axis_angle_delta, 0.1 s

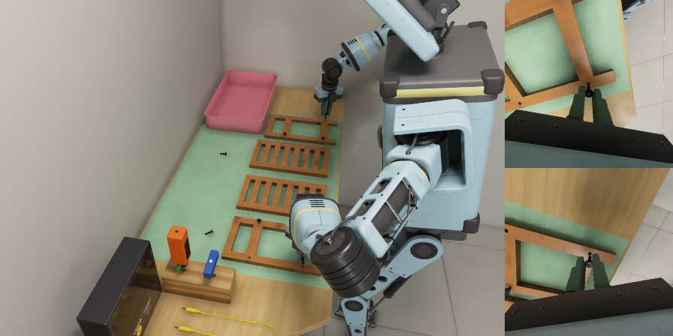R 314 -500 58, 0 0 -100, -81 -59 0, 14. L 240 301 59, -1 -1 -100, -91 42 0, 14. Base. Camera 163 1034 992, 23 -73 -64, -95 -30 0

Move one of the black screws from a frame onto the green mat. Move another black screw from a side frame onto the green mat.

right position: 0.0 0.0 0.9; rotation: 0.37 0.93 -0.06 0.1; gripper: 0.7
left position: 0.0 0.0 0.8; rotation: 0.50 0.86 0.12 0.1; gripper: 0.7
base: 0.0 0.0 0.0
